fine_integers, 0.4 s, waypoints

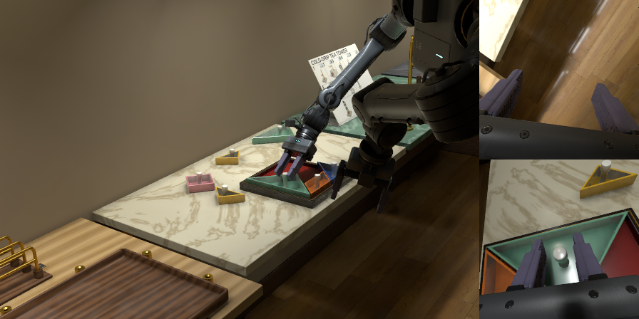R 383 -366 66, 57 56 -61, 70 -71 0, 38. L 281 133 199, 15 -35 -93, -92 30 -26, 94. Base. Camera 591 1323 770, -4 -93 -36, -100 6 -4
38259,-36562,6563,-23625,-9675,-11650,3824,28058,13291,19904,17169,-24765,5814,9400,0,0,0

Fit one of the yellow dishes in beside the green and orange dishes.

38957,-36459,9164,-23564,-9762,-11610,4418,28055,13286,19909,17169,-24765,5815,9400,6,9,0
